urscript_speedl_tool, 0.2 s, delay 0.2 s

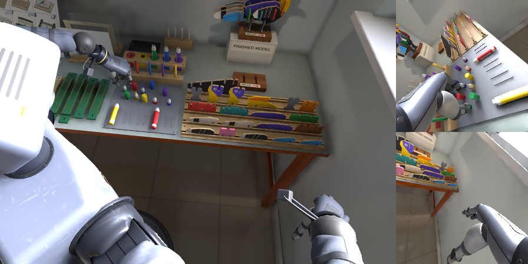R 324 655 184, 0 100 0, 69 0 72, 96, tips 15 -12 123, 21 106 124, 4 106 125, -13 107 122, -28 104 102. L -254 783 742, -7 99 9, -99 -6 -10, 11, tips 15 -28 124, 15 -66 125, 6 -43 73, -10 -40 66, -22 -40 59. Base. Camera 1649, 5 83 55, 100 -6 0

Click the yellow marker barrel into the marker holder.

speedl(in_tool([0.000, 0.000, 0.000, 0.00, 0.00, 0.00]), a=5) # right
rq_move(0) # right
set_thumb([0.000, 0.000, 0.000]) # right
set_index([0.000, 0.000, 0.000]) # right
set_middle([0.000, 0.000, 0.000]) # right
set_ring([0.000, 0.000, 0.000]) # right
set_little([0.000, 0.000, 0.000]) # right
speedl(in_tool([0.081, 0.032, 0.052, -0.02, 0.02, 0.23]), a=5) # left
rq_move(224) # left
set_thumb([0.000, 0.000, 0.000]) # left
set_index([0.000, 0.000, 0.000]) # left
set_middle([0.000, 0.000, 0.000]) # left
set_ring([0.000, 0.000, 0.000]) # left
set_little([0.000, 0.000, 0.000]) # left
set_base([0.000, 0.000, 0.00])
